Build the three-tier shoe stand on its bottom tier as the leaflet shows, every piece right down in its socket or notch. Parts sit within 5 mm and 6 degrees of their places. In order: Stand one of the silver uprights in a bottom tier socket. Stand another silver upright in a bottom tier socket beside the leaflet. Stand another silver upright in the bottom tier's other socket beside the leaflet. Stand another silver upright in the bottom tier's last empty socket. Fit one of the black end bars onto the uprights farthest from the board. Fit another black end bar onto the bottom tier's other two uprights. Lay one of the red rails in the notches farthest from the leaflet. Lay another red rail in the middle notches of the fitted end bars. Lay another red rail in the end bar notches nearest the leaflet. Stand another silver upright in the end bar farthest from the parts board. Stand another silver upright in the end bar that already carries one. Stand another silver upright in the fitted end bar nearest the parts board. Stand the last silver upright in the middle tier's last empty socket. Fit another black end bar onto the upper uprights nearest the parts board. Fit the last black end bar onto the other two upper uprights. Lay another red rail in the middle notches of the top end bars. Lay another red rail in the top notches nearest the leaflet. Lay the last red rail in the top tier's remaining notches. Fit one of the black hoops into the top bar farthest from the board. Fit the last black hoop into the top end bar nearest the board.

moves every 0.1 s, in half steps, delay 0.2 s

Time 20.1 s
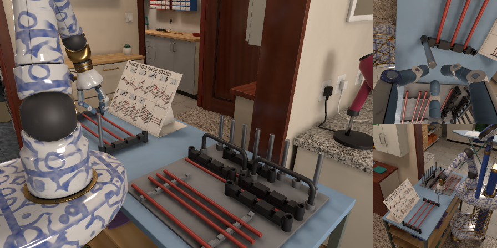C523 R424588494518598511587479545025t500480646i518510646m483510645e419478424

R613482473
R616490474
R618492474497496499500i501500500
R617494476497494499500
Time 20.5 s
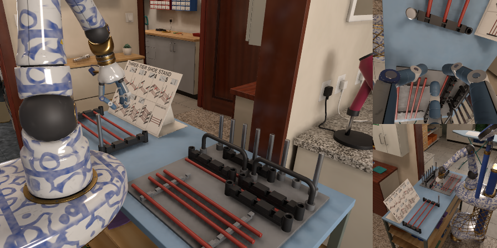C523 R446582489518598511587479545029t500477646i519511646m481511646e427474416

R615496479497494499500
R617498478498496501500
R615500479500494500500
R617500478499494498500
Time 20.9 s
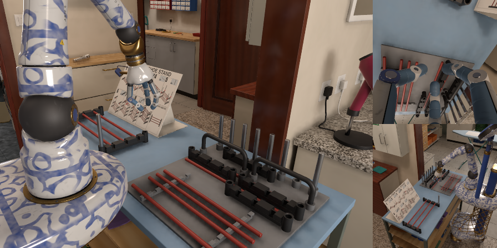C523 R471581484517598510585480549029t500477646i520511647m481511646e433474416

R615500479497494499500
R615502479497494499500
R616504481500492500500e543520534
R616506481500492500500
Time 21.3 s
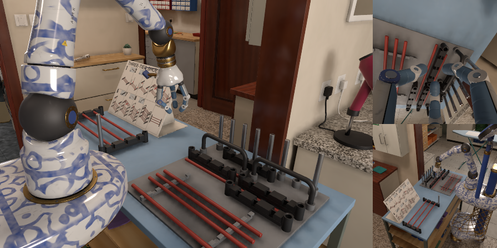C523 R495581480516598510583481553030t500477646i520511647m481511646e440476420

R616508481499492498500
R616510481499494498500
R614512481498494501500
R617514483498492501500
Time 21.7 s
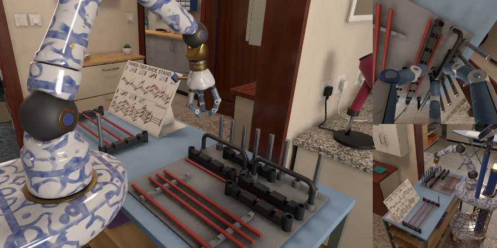C523 R519583476515598511580482557030t500477646i520511647m481511646e451481427

R617516483500492500500
R616518481499492498500
R614520481499492498500
R611524485500492500500
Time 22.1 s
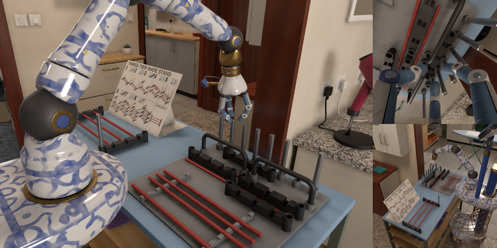C523 R544586473513599511577484562030t500477646i520511647m481511646e468490432

R609528485500494500500
R591528487501494497500
R566524494501496497500
R533514497
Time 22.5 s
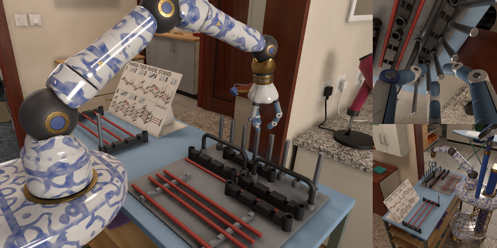C523 R567591469511599510574485566030t500477646i520511647m481511646e486505433

R511506500
hold
hold
hold
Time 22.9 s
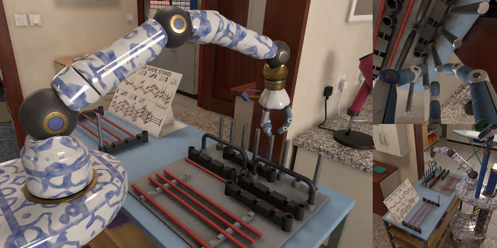C523 R573594468512599511573484567030t500477646i520511647m481511646e493513432

R500500500
R501508504
R506528511504500499500
R508544516
R506546511
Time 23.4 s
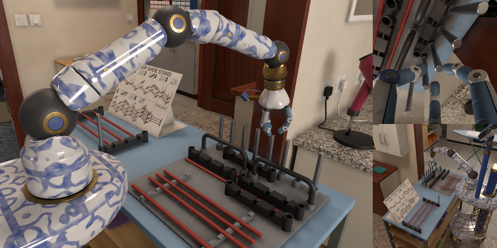C523 R573594469512599511573483567030t500477646i520511647m481511646e493514432

R502534506502498499500
R500516500
hold
R500500500
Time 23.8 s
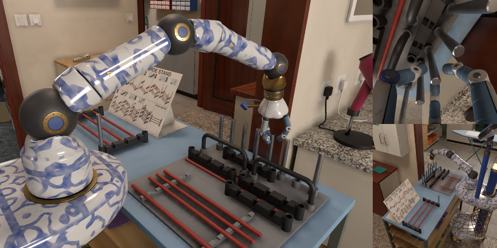C523 R574603471512598513572482567030t500477646i520511647m481511646e495518433

Rt500504500i496498500m504498500
Rt500510500i491495500m508495500
Rt500504498i494497497m506496497
Rt500501500i499500500m501500500
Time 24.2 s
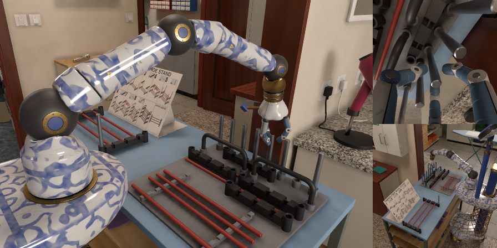C523 R574603471513598514572482567026t500479646i519511647m482510647e495518433

Rt500503500i497498500m503499500
Rt500507498i492495497m508495497
Rt500517492i479488487m521488487
Rt500524485i470483476m529483476
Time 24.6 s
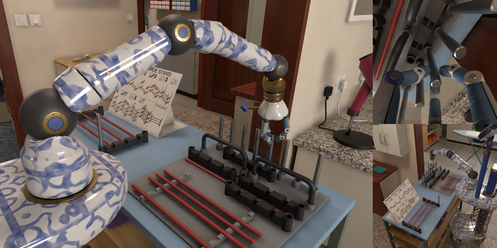C523 R574603471513598514572482567015t500485646i514508646m487508646e495518433

R500496500i472484477m528484477
R500486500t500522486m527484478
R500476500i473484478
R500470500
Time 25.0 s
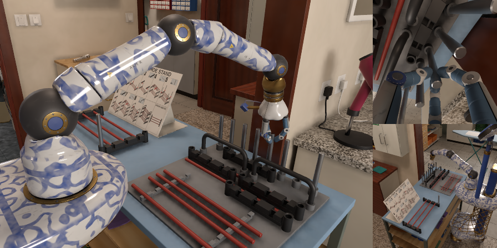C523 R574603471512598514572482567010t500487645i511507645m489506645e495518433

R500470500t500521487
R500472500
R500476500
hold
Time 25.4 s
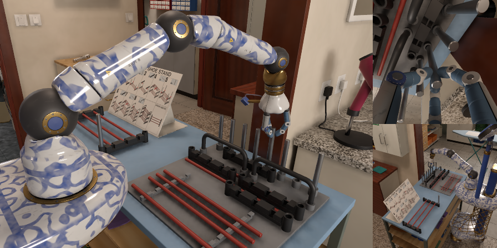C523 R574597471513598514572481567010t500487645i511507645m489506645e494516432

hold
hold
R488476496
R471450495
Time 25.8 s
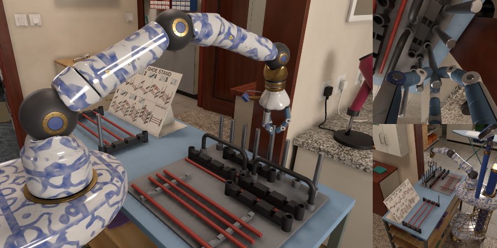C523 R575595471513598514572482567010t500487645i511507645m489506645e494515432

R444430498500502500500
R425426505
R410434514
R401446526499500503500e420434502
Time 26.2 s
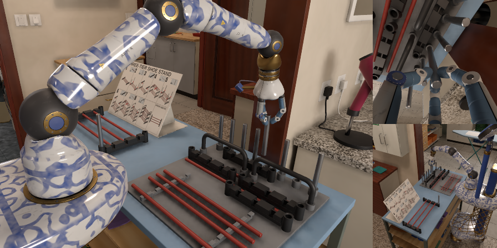C523 R567585471513598514573481566010t500487645i511507645m489506645e488506431

R395462539
R394474548
R394488554
R397496557
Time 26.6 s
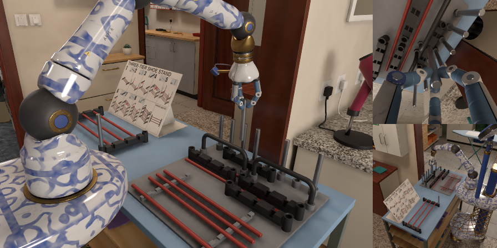C523 R546575477513598514573481566010t500487645i511507645m489506645e472492431

R399506563499500503500
R400512565
R404516565
R406518564
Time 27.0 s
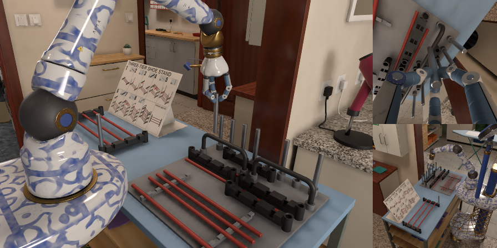C523 R524575489512598513573482566010t500487645i511507645m489506645e459486432

R404522565
R404524565
R405526567501500502500
R405528567i474483479m527485479
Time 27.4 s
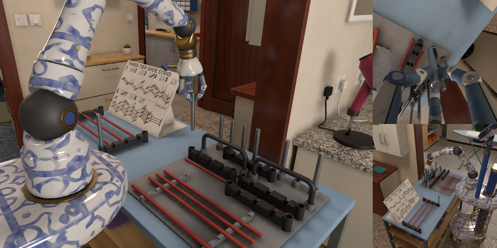C523 R504579502512599512573483566010t500487645i511507645m489506645e450486436

R404528565
R405526563
R405526561
R404526559e455526535
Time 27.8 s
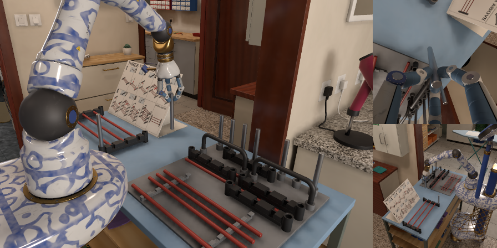C523 R484585516511599512573484566010t500487645i511506645m489506645e443489443

R410522552501500502500
R421516542
R442514529
R462510518
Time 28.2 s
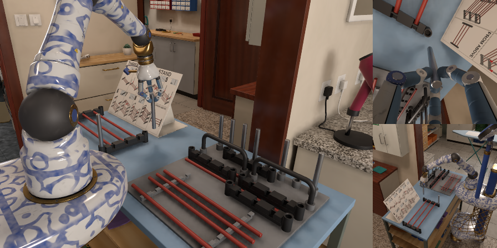C523 R465590527511599511573485566010t500487645i511506645m489507645e434494450

R482504508
hold
R500500500
hold
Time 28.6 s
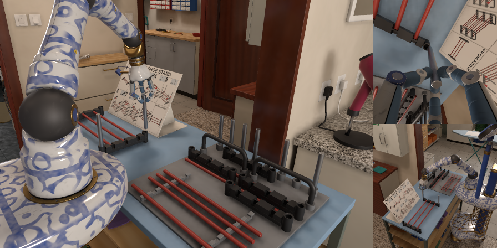C523 R458592530511599511573485566010t500487645i511506645m489507645e431496452

hold
R500502494499500503500
R499502490498500505500
R497504492
R499508496
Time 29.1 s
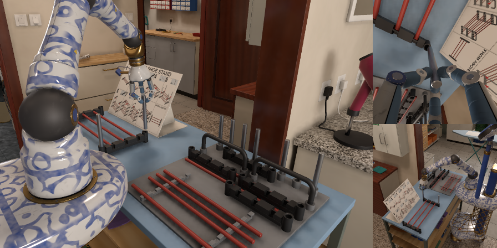C523 R458592530509599511574486566010t500487645i511506645m489507645e431496452

R499512498
R500512500
R500510500
R500510500
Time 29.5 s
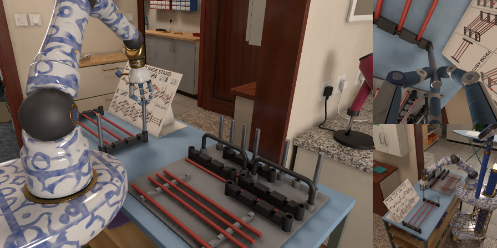C523 R457594529508599511574487566010t500487645i511506645m489507645e432496452

R500512500
R500512500
R500512500
R500510500
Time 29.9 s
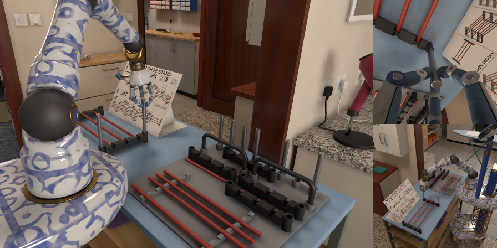C523 R457596529508599510574487566010t500487645i511506645m489507645e432497453

R499510498
R499510498
R500510500
hold
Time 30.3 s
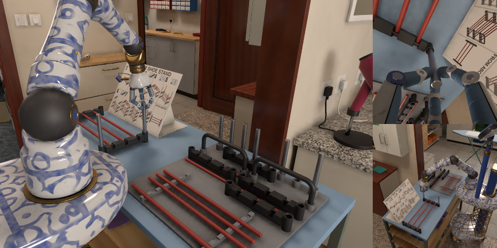C523 R457599529508599510574487566010t500487645i511506645m489507645e432498454

hold
Rt500518489i477485482m523486483
Rt500508496i489493494m510494494
Rt500499500i500500501m500500501
Rt500499500i501501500m499501500
Rt500499500i501501500m499501500
Rt500498499i501501499m499501499
Rt500497500i502501500m498501500
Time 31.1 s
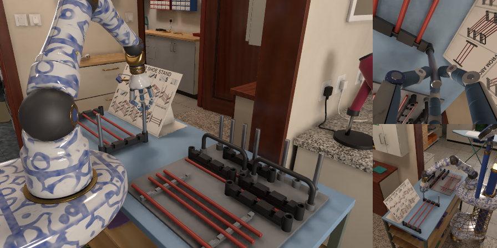C523 R457599529508599511574487566013t500485645i513507646m488507646e432499454

Rm498501500
Ri502501500m498501500
R499484498t500496501i504502501m496502501
R501464497t500496501i504502501m495502501
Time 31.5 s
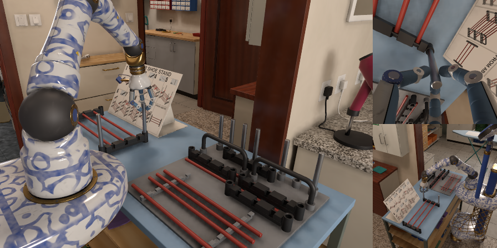C523 R457600529508599510574487566018t500483645i514509645m486509645e432499455

R515448488t500496501i504502501m496502501
R533444480498500501500
R563452468t500498501m498501501
R585464460499500498500
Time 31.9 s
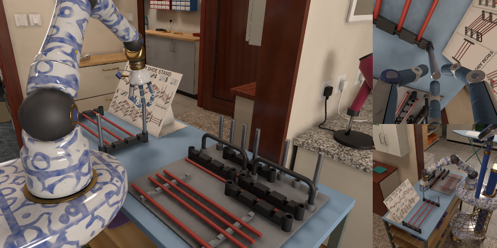C523 R458594528508599511574487566026t500479646i518510646m482511646e432496452

R599474455501500497500
R604480453503500497500
R604488453503500497500
R604492453502500495500
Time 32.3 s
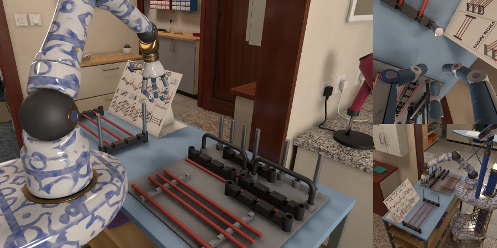C523 R474585521509599511573486566030t500477647i519511647m480511647e439491446

R604496453
R604500453502500495500
R606502451
R605504449502500495500e542508492
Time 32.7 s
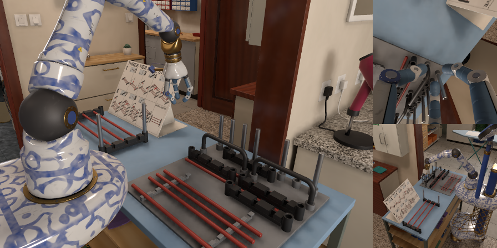C523 R496584511511598513573483566030t500477647i519511647m480511647e448489442

R603508449e542512494
R601512450502500495500
R603512449
R602514447503500497500
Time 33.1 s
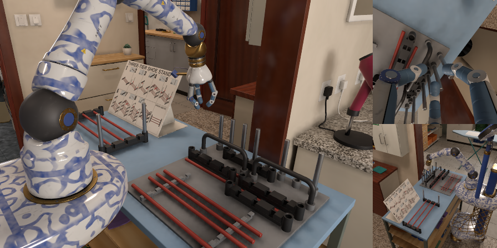C523 R518585501514598515572480566030t500477647i519511647m480511647e457491440

R601516448503500497500
R600520446502500495500
R598520447502500495500
R594522448502500495500
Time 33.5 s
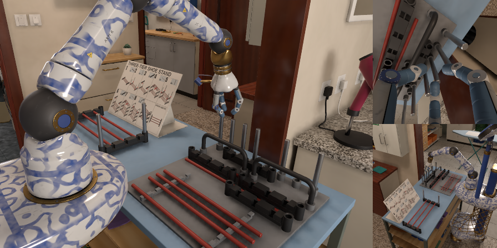C523 R540588491516597517572477566030t500477647i519511647m480511647e469495437

R578522456
R555520468503500497500
R530512483
R510504492501500497500
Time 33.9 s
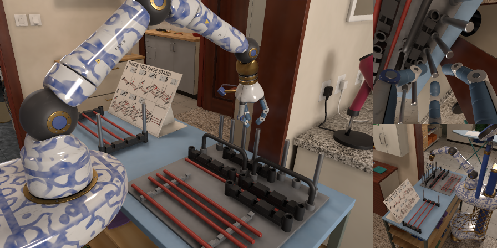C523 R559592481518597518571474565030t500477647i519511647m480511647e481502434

hold
hold
R503522509501500497500
R508544516503500497500
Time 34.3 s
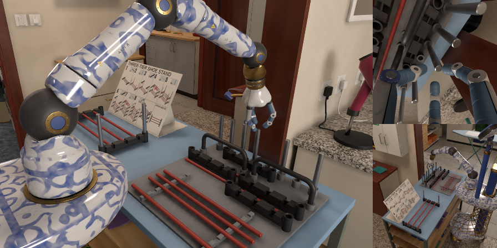C523 R563594479520596519571472565030t500477647i519511647m480511647e484503433

R508548516503500497500
R505538509
R503522501
hold
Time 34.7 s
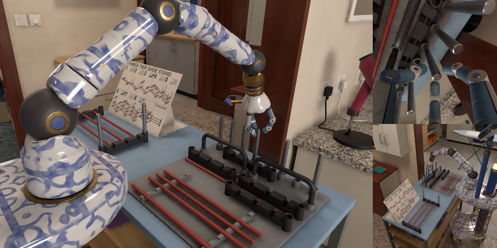C523 R564601481521596521570471565030t500477647i519511647m480511647e486507434

hold
Rt500503500i498499500m503498500
Rt500509500i496498500m505497500
Rt500506500
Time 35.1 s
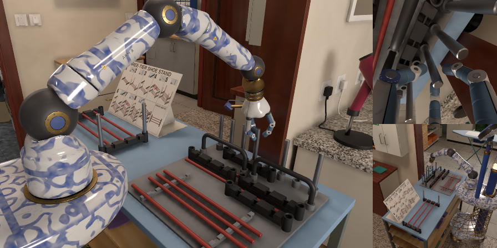C523 R565603481521595521570470565030t500477647i519511647m480511647e486508435

Rt500506500i496497500m505497500
Rt500504500i496497500m505497500
Ri496497500
Rt500505498i495497498m506497497
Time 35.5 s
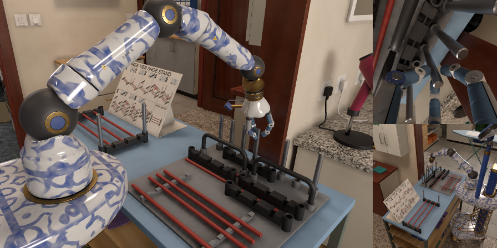C523 R565603481521595521570470565019t500484647i516509647m485509647e486508435

Rt500512493i485492491m516491490
R500498500t500517490i479488486m521488485
R500486500t500514493i482490489m518490489
R500474500t500513493i482490489m518490489
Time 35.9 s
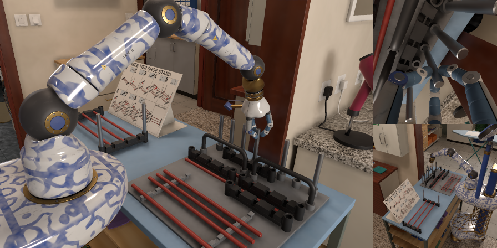C523 R565603481521595521570470565012t500487646i513507647m488507647e486508435

R500468500t500514492i480489487m519489487
R500464500
R501446502
R496430501m520490487
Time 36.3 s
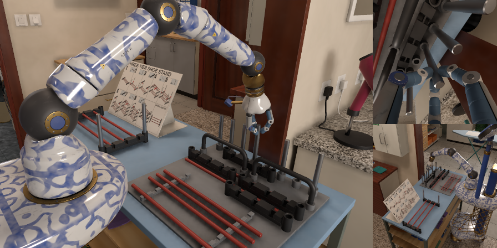C523 R565599481521595521570470565011t500488646i513507646m488506646e485506434

R485418499
R467416497t500515491i479489486m521490486
R441428495
R422448495
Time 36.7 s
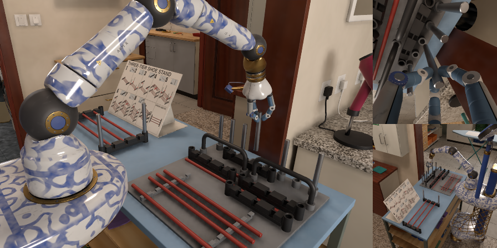C523 R563586481522595521570470565010t500488646i513507646m488506646e482501432

R426468494i479488486m521489486
R446482496t500515491i478488485m522489485
R470494498t500516491
R489498500
